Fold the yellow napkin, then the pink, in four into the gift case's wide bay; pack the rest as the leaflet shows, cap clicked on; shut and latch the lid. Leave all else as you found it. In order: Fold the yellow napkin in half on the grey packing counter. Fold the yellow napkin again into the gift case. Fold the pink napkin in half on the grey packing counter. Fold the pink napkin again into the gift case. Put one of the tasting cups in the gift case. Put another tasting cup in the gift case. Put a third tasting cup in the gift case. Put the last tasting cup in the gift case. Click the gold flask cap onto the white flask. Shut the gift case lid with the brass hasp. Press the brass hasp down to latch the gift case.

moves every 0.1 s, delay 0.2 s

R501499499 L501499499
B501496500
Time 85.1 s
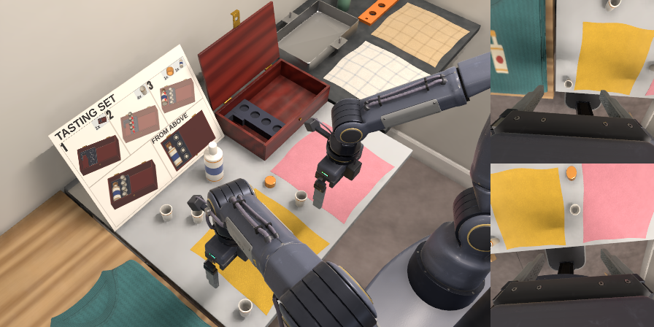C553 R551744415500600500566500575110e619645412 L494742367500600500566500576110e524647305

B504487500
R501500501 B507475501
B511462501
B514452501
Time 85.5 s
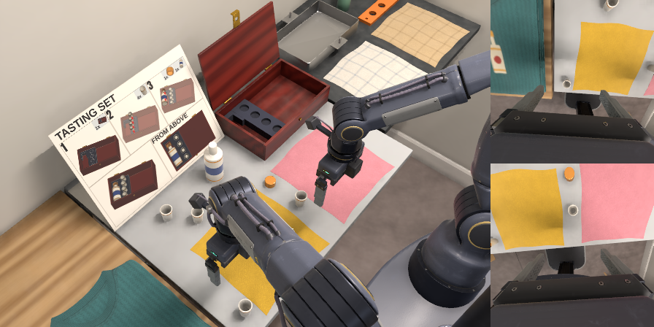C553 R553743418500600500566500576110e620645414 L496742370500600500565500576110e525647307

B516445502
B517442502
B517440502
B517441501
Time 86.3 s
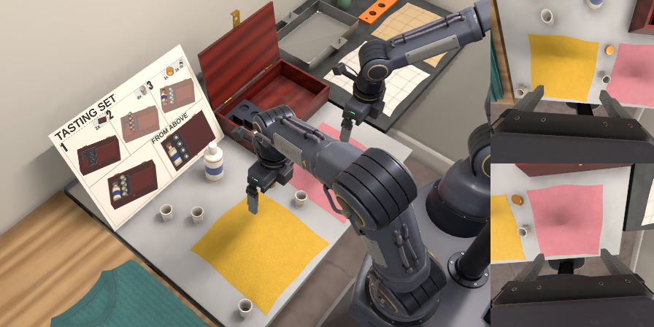C553 R572744462500600500565500576110e638645456 L516742413500600500565500576110e545647348

B503488501
hold
hold
hold
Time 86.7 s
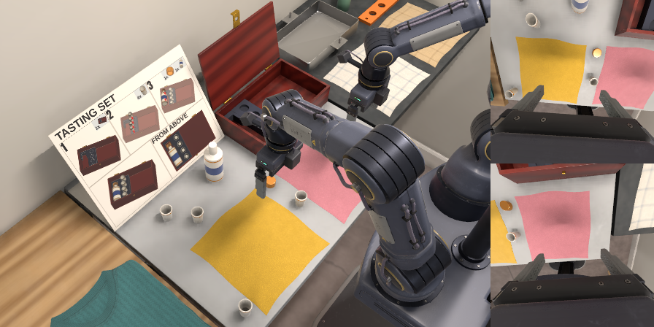C553 R576744470500600500565500576110e643645467 L519742421500600500565500576110e550647359

hold
hold
hold
hold
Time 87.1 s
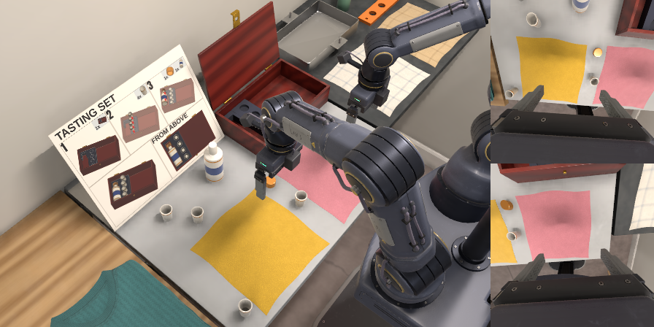C553 R575744469500600500565500576110e643645467 L519742421500600500565500576110e550647359

R491506489500491500493 L496506493500508500494
R479513478500481500482 L492514487500517500484
R470519469500474500500 L487520480500524500500
R466521465500470500479 L485523477500529500474
R465522463500469500500 L485524476500531500500
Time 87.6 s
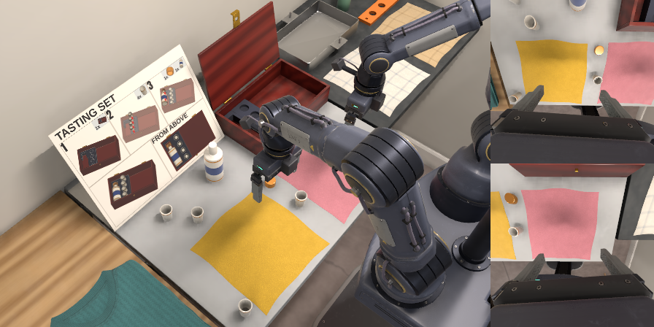C553 R571746465500600500554500584103e637646468 L518745418500600500573500568110e549647358

R465522463500469501489 L485524476500531500481
R465522463500468501500 L485525476500531500500
R464523462500468501490 L484525476501531501491
R464523462499468501500 L484525476501531501500
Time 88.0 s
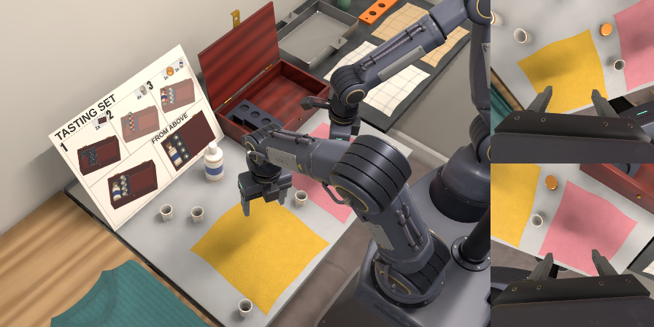C553 R556756450501600500512500599071e617651467 L511756408501600500595499531074e545649357

R465522464499468501489 L485524476500531500490
R465522464500468501500 L485524477499531500500
R466522465500469501492 L485523478500531501491
R471522469500471500500 L485524478500531501500
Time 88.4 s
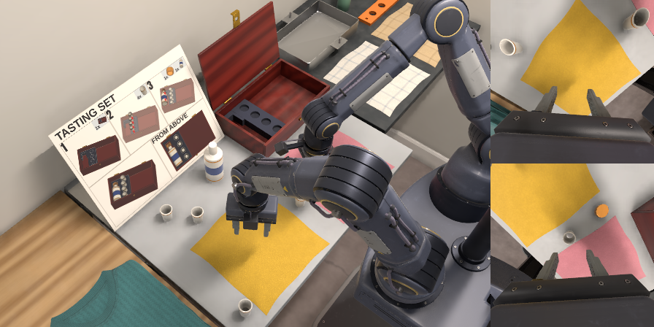C553 R540766434500600500464500593050e597662463 L503767398501600500599499485055e539652355

R478521477500476501500 L487523479500529501496
R486521485500486501500 L490520484500523500500
R492521492500495501500 L493517489500515500500
R497523497 L497518494500507501500
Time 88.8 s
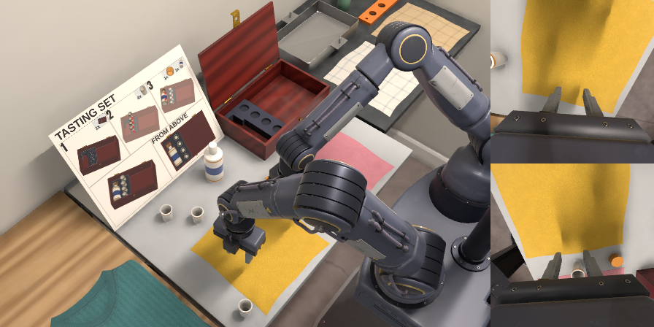C553 R527776421501600500429500571042e582674457 L497777389500600500582500443042e531658353

R500521499 L500517497500502501500
R502513500 L501511499
R501504500
hold
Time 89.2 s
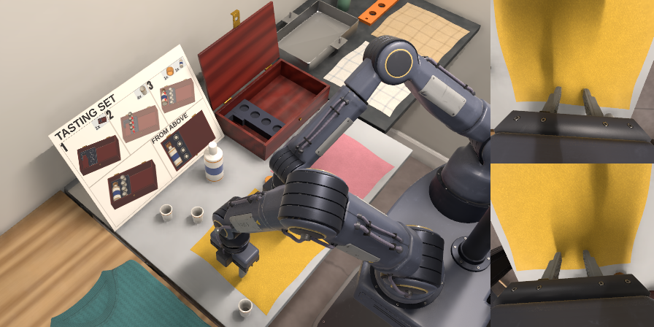C553 R525785419500600500426500567042e577681455 L495785385500600500574500432042e526662353

hold
R501502501500500500490 L501501500500500500490
R501502501500500500490 L500501501500500500490
R500502501500500500490 L500501501500500500490
R500502502500500500490 L500501501
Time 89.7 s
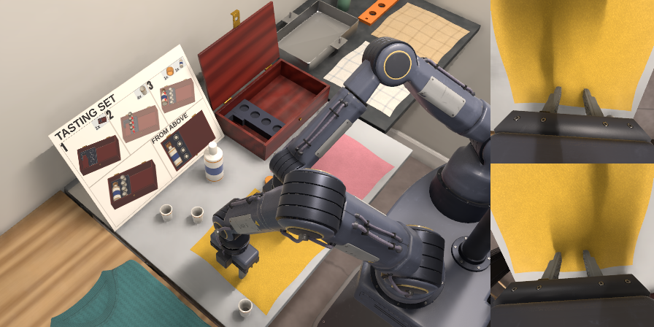C553 R525786419500600500426500567042e577681455 L495786385500600500573500432042e525663353

R500502502500500500490 L500501501500499500490
R500502502500501500490 L500501501500499500490
R500502502500501500490 L500501501500500500490
R501502502500500500490 L500501501500500500490
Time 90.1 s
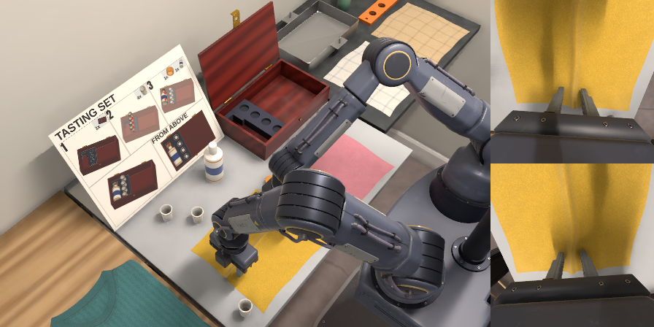C553 R524786419500600500426500567032e577681455 L494786386500600500574500433032e525663354

R501502502500500500490 L501501501500500500490
R501502502500500500490 L500501501500500500490
R501501502500500500490 L501500501500500500494
R502500501500500500494 L501499501500499500495
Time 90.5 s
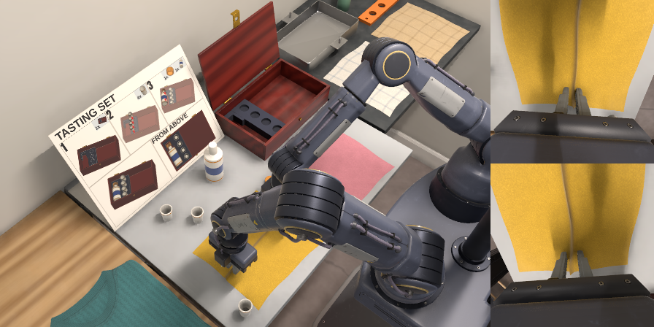C553 R524786419500600500426500567013e577681455 L494786386500600500574500432011e525663354

R502500501500500500495
L501499500500500500495
hold
hold
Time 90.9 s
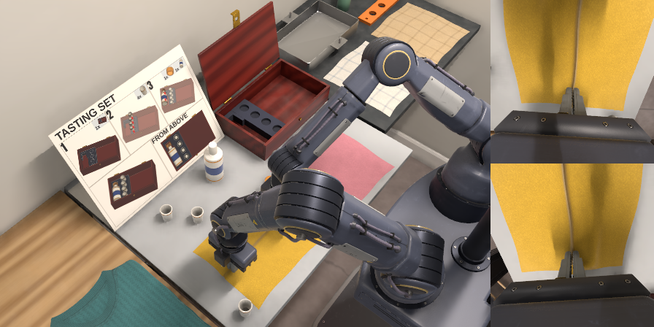C553 R524786419500600500426500567003e577681455 L493786386500600500574500433002e525663354

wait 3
L502498501
hold
L502499500
hold
hold
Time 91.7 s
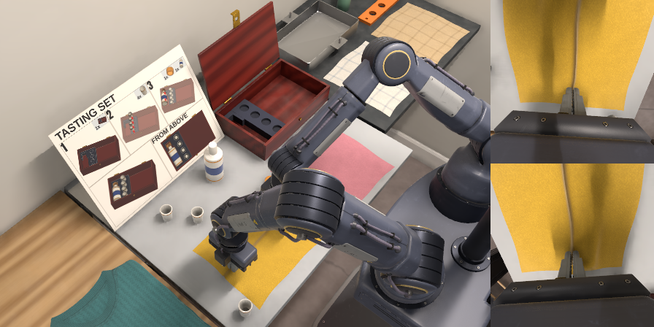C553 R524786419500600500426500567003e577681455 L494786386500600500574500432002e525663354

R499486503 L498485503
R496471506 L495469505
R493459508500501500500 L493458508
R490454511 L490454511
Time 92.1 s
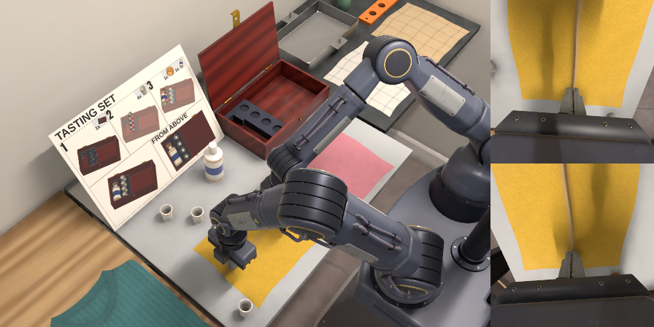C553 R523782420500600500426500567002e578680455 L493782387500600500574500432002e526662353

R487454513 L487454513
R486456514e506494507 L486456513
R489463512 L488463512
R492471509 L491472509
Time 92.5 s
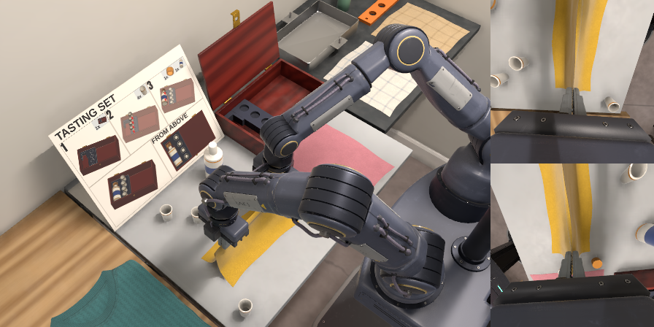C553 R518763425500600500426500568002e582675458 L488763392500600500574500432002e534656351

R496484505 L496484505
hold
L501499500
hold
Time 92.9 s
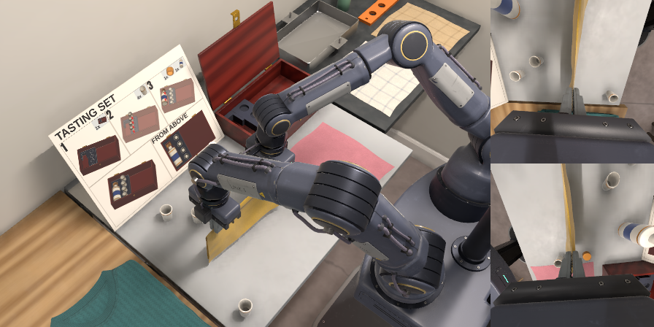C553 R515753428500600500426500568002e584673459 L484753395501600500574500432002e536654351

hold
R501499500
R503501498 L503502498
R512510490 L511510491
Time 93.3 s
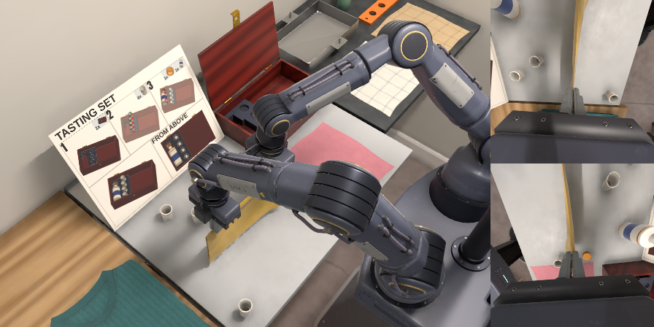C553 R515753428500600500426500568002e584673459 L484753395500600500574500432002e536654351

R522518482 L521519482
R529519475 L529520475
R533519471 L534519470
R533522471 L533522471
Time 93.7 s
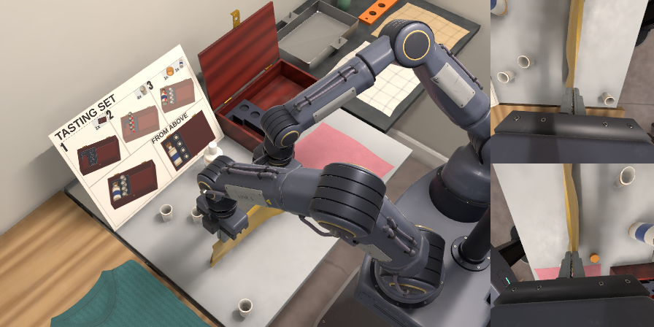C553 R520759423500600500426500568002e584672458 L490759390500600500574500432002e537654349

R531528474 L530528474
R527534477 L527534476
R524537479 L525536479
R520535483 L520535483
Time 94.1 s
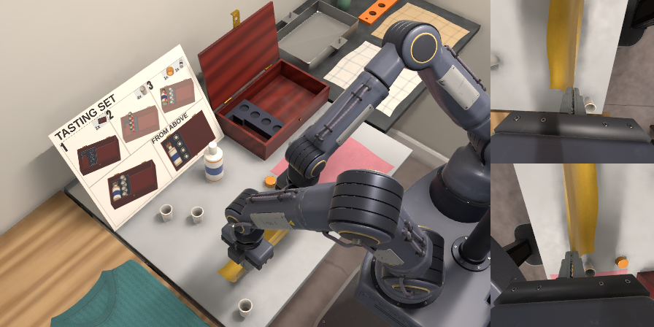C553 R533770411500600500426500568002e585669454 L503770378500600500574500432002e543651345

R516528488500500500538 L515528487500500500538
R512516491 L512516491
R508505494 L509504493
R507500495 L507499494
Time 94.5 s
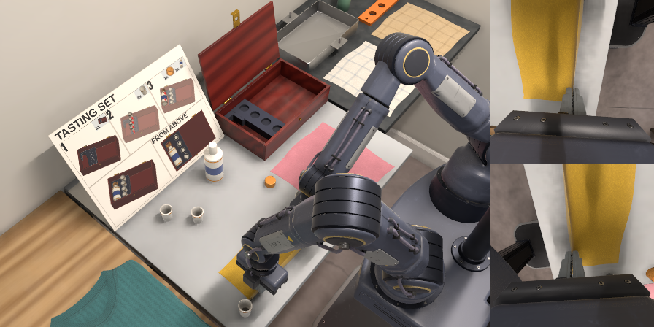C553 R541783404500600500426500568002e581672447 L511783371501600500574500432002e537655346

R507499495 L506499495
L504499497
hold
hold
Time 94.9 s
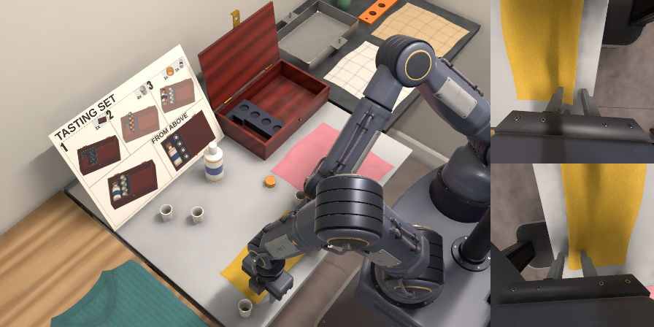C553 R543784402500600500426500568038e581672445 L513784369501600500574500432040e538654345

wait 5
R502499500
hold
R502499500
hold
hold
R499483499 L501486500
R497469498500502500503 L499472498
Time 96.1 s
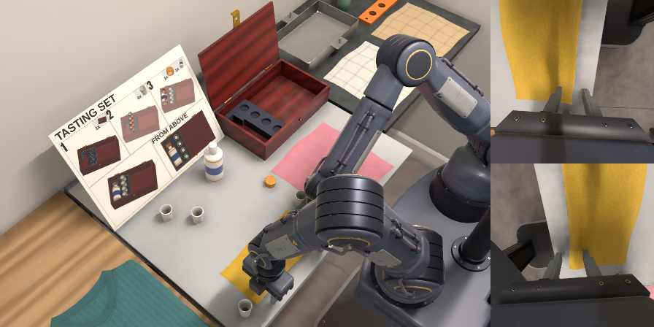C553 R544784402500600500426500568040e582672445 L513784368501600500574500432040e538654345

R494473497500514500500e508492501 L488466494
R490488496500526500506 L476469491
R484497496500533500500 L466473490
R482499495500535500510 L463476489500500500503
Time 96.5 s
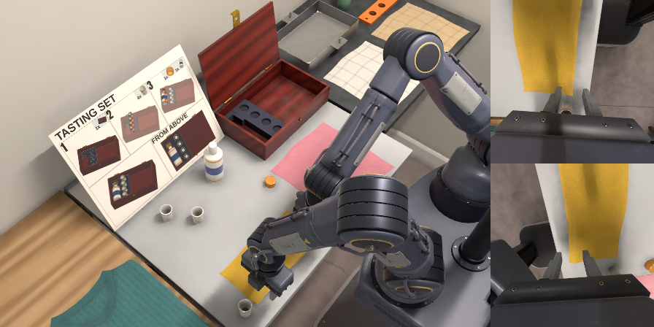C553 R542775401500600500432500573040e585668446 L511775367500600500574500432040e546651342

R483500495500535500500 L468481490
R483501495500534501513 L476485491
R481501495500534501500 L486490495
R481501496500534500503
